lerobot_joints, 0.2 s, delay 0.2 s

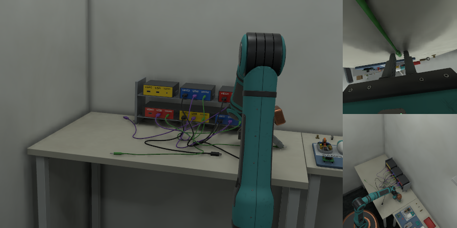R joints -9 6 118 -57 66 115, 680 -79 16, 17 -75 -64, 98 22 0, 20. Camera -1082 0 565, 95 20 -25, 21 -98 4
{"j1.pos": -8.6, "j2.pos": 5.7, "j3.pos": 117.9, "j4.pos": -56.5, "j5.pos": 66.4, "j6.pos": 115.1, "grip.pos": 18}

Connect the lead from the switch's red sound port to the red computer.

{"j1.pos": -8.6, "j2.pos": 5.6, "j3.pos": 117.9, "j4.pos": -56.5, "j5.pos": 66.4, "j6.pos": 115.1, "grip.pos": 0}
